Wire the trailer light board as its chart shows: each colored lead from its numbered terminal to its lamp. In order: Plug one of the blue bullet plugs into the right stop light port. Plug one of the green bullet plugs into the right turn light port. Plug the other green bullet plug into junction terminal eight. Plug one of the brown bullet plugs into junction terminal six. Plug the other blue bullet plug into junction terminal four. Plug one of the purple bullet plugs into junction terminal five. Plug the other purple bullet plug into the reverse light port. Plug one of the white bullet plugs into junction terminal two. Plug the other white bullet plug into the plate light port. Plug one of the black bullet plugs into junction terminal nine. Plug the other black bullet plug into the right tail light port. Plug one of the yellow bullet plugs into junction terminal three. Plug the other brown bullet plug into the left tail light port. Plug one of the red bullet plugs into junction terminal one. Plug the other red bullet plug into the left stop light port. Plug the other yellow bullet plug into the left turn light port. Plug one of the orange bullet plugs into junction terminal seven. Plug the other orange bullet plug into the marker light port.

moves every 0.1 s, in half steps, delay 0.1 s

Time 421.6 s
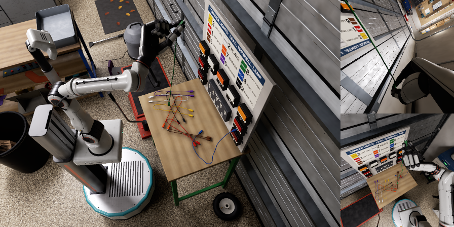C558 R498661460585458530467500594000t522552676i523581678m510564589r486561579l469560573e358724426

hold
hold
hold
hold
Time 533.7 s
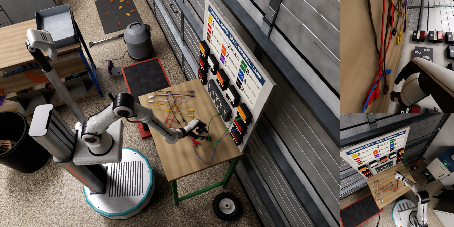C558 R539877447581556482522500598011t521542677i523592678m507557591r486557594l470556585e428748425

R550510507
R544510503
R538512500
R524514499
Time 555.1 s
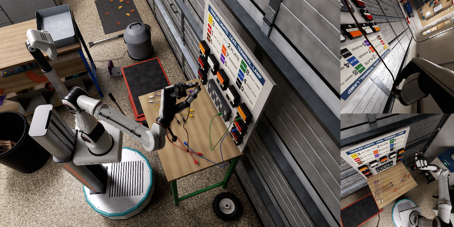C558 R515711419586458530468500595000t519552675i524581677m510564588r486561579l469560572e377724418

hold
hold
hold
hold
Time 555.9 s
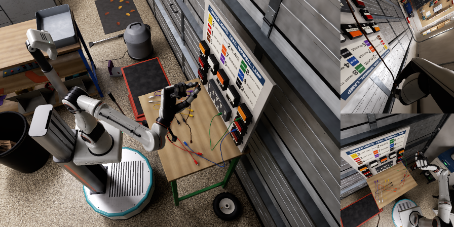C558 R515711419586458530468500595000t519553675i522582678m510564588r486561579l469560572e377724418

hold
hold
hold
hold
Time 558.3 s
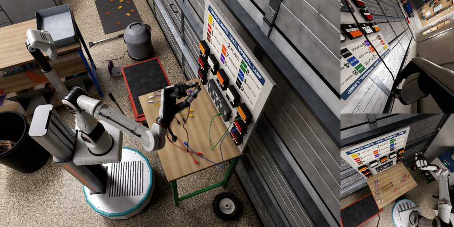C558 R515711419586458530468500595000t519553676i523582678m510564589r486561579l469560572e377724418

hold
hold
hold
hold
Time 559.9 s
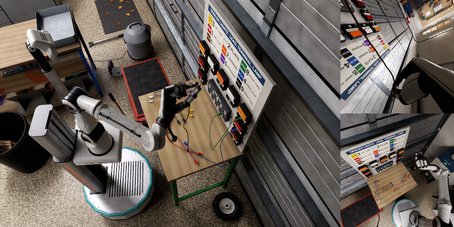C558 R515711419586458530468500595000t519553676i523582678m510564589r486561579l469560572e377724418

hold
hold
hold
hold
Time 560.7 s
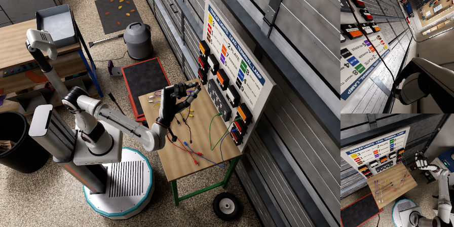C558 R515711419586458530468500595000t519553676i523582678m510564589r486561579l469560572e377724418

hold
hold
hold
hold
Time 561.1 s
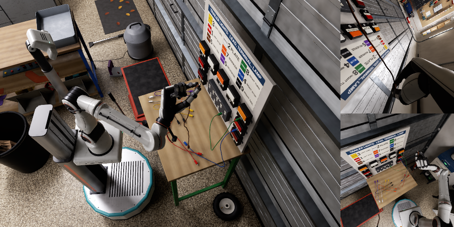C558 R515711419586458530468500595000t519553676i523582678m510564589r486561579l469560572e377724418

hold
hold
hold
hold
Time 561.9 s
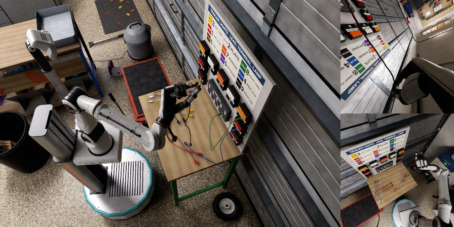C558 R515711419586458530468500595000t519553676i523582678m510564589r486561579l469560572e377724418

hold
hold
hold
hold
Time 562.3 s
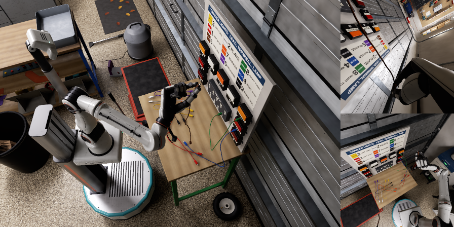C558 R515711419586458530468500595000t519553676i523582678m510564589r486561579l469560572e377724418

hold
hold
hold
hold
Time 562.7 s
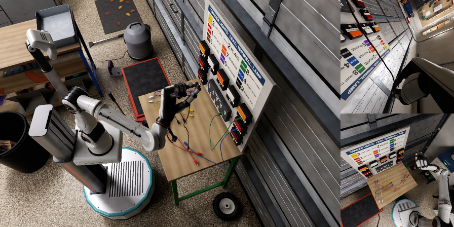C558 R515711419586458530468500595000t519553676i523582678m510564589r486561579l469560572e377724418

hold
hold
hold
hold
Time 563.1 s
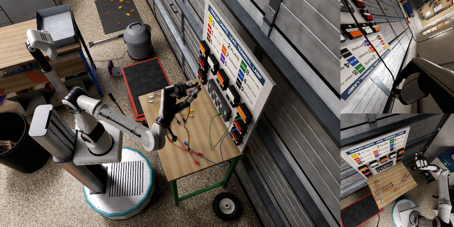C558 R515711419586458530468500595000t519553676i523582678m510564589r486561579l469560572e377724418

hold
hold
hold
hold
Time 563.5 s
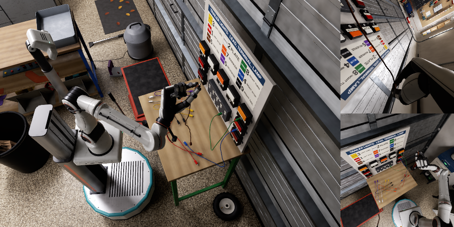C558 R515711419586458530468500595000t519553676i523582678m510564589r486561579l469560572e377724418

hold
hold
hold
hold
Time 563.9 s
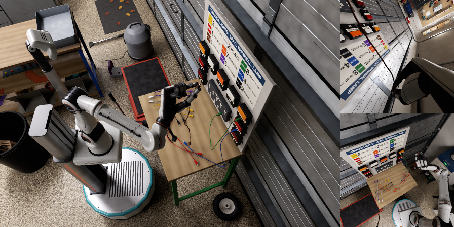C558 R515711419586458530468500595000t519553676i523582678m510564589r486561579l469560572e377724418

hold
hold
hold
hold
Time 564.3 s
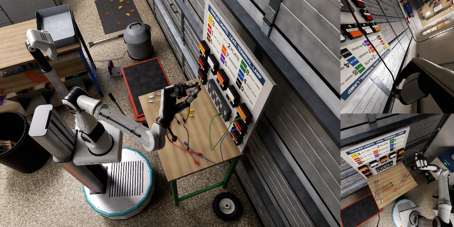C558 R515711419586458530468500595000t519553676i523582678m510564589r486561579l469560572e377724418

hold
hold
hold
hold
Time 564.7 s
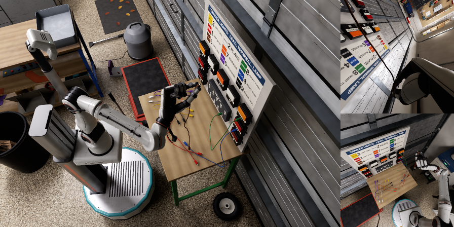C558 R515711419586458530468500595000t519553676i523582678m510564589r486561579l469560572e377724418

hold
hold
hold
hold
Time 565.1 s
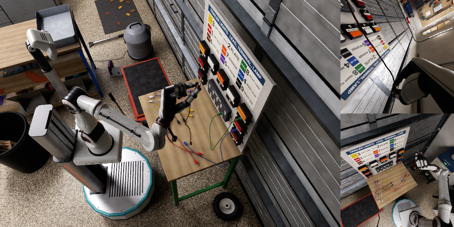C558 R515711419586458530468500595000t519553676i523582678m510564589r486561579l469560572e377724418

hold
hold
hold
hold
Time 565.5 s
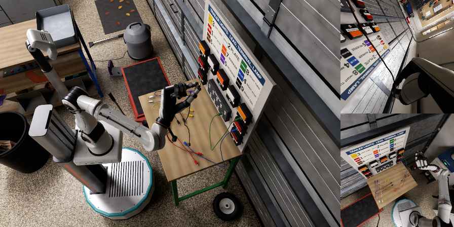C558 R515711419586458530468500595000t519553676i523582678m510564589r486561579l469560572e377724418

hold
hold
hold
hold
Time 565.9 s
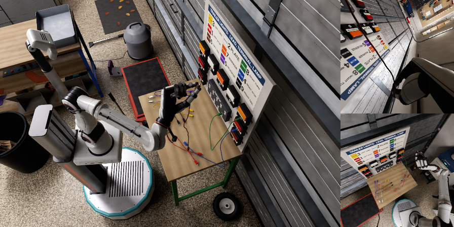C558 R515711419586458530468500595000t519553676i523582678m510564589r486561579l469560572e377724418

Rt503509497i501492497
hold
hold
hold
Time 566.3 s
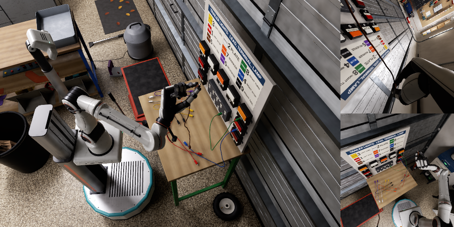C558 R515711419586458530468500595000t520553675i523582678m510564589r486561579l469560572e377724418

hold
hold
hold
hold
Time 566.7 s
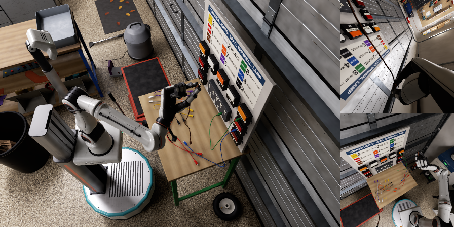C558 R515711419586458530468500595000t520553675i523582678m510564589r486561579l469560572e377724418

hold
hold
hold
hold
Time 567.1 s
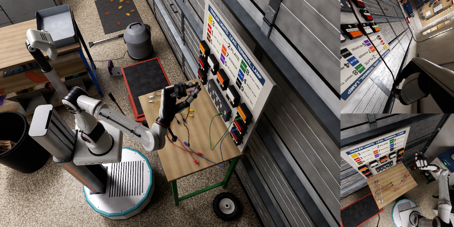C558 R515711419586458530468500595000t520553675i523582678m510564589r486561579l469560572e377724418

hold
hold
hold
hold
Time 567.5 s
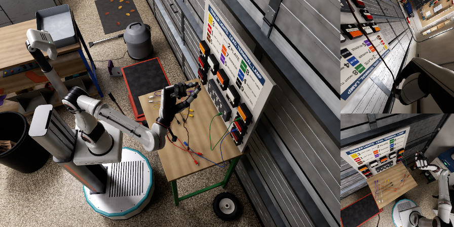C558 R515711419586458530468500595000t520553675i523582678m510564589r486561579l469560572e377724418

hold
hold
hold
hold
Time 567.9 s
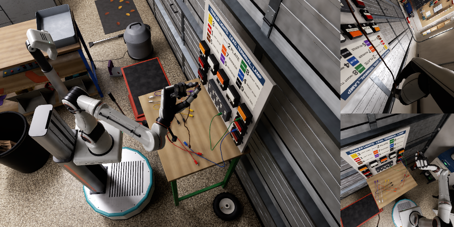C558 R515711419586458530468500595000t520553675i523582678m510564589r486561579l469560572e377724418

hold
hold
Rt501508497i501491497
hold
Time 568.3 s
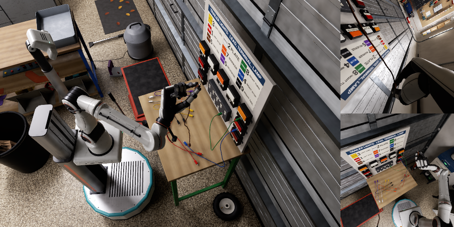C558 R515711419586458530468500595000t520553675i523582678m510564589r486561579l469560572e377724418

hold
hold
hold
hold
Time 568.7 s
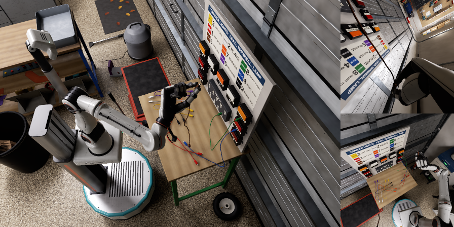C558 R515711419586458530468500595000t519553675i523582678m510564589r486561579l469560572e378724418

hold
hold
hold
hold
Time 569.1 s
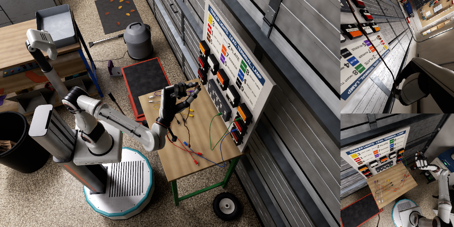C558 R515711419586458530468500595000t519553675i523582678m510564589r486561579l469560572e377724418

R480512485
R458528469
R441538455501502502500t501510497i501490497
R434544452502506504500t502512496i502488496
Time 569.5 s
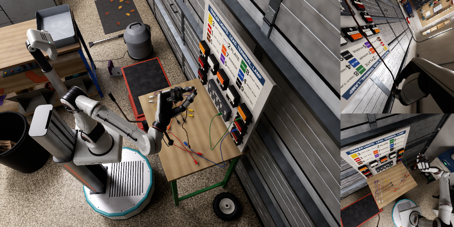C558 R509715415586459529468500595000t519553675i523582678m510564589r486561579l469560572e376724418

R429550450506516508500t502515495i502485495
R427552451508522512500t503517494i503483494
R427556455509526514500t503519494i503481493
R433562457510528515500t504521492i504478492
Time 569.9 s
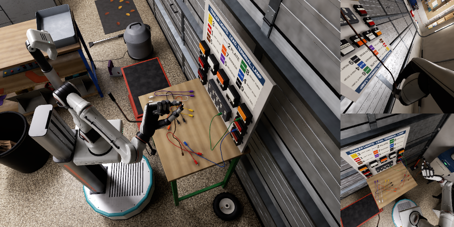C558 R494726403592463516480493598000t519553675i523581677m510564589r486561579l469560572e366723424

R441574462510528517500
R452582470514526520500
R473592486515520522500
R491596504514512524500
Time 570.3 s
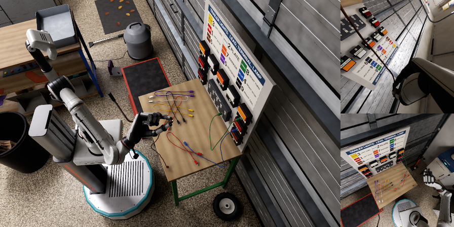C558 R482744394597475495501483599000t519554675i524581678m510564589r486561579l469560572e356725436

R506594526512504525500
R512588543511498523500
R516582557509492522500
R519576562506490522500
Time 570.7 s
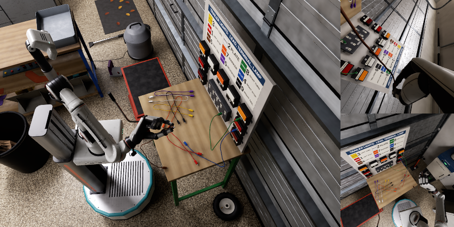C558 R484765401599492492506475597000t519554674i524581678m510564589r486561579l469560572e353725437

R521570567504488522500
R521566572504484522500
R524566573501484521500
R525566570501484520500
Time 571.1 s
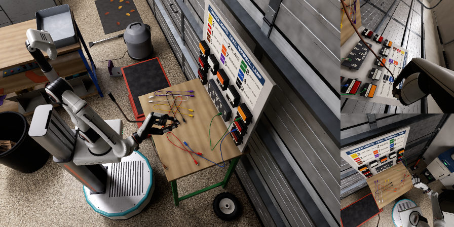C558 R489781416600507501501472596000t519554674i524581678m510564589r486561579l469560572e354724433

R526568567499484521500
R530570566497484521500
R531568565496484520500
R533570564494484520500t505520493
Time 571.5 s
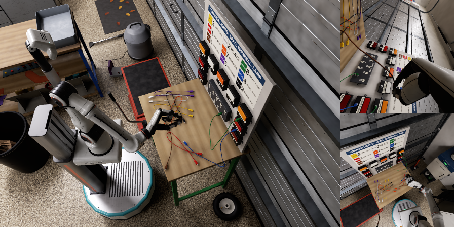C558 R496797432597522511495473596000t519554674i524581678m510564589r486561579l469560572e361723427

R533572559493484519500
R535572559493484517500
R538574560491484518500
R538574560490486516500
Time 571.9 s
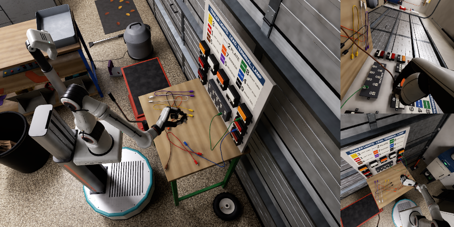C558 R503814446591536520488477597000t519554675i524581678m510564589r486561579l469560572e375724421

R539574557489486514500
R538574555488486512500
R540572556487486511500
R544572559486488507500
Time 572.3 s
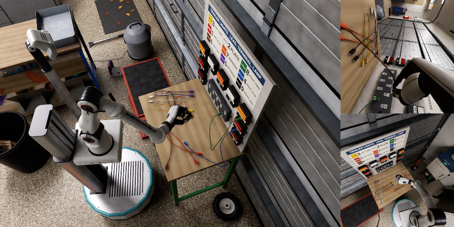C558 R512832458585547525480484597000t519554675i524581678m510564589r486561579l469560572e392727420

R550568558485488505500
R556562557486488502500
R565550553488490499500
R572540548491492495500t506520493
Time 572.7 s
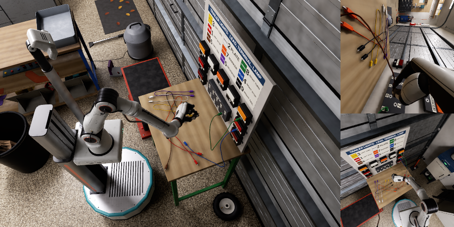C558 R523847471581553526472494596000t519554675i524581678m510564589r486561579l469560572e409735423

R573526540495492494500
R571514532498494492500
R562504523500496491500
R556500520
